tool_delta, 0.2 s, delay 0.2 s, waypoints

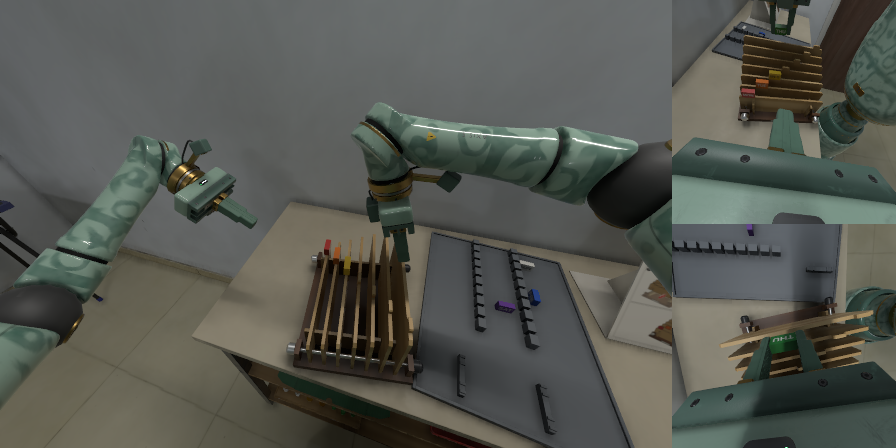R 125 329 298, 28 95 -14, -13 -11 -99, 33. L -174 311 353, 82 50 -27, -31 -1 -95, 0. Base. Head 0 42. Camera 1320, 0 67 74, 100 0 0

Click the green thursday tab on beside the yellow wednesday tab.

R417518499496508502490 L500500500 B500500500 E500501
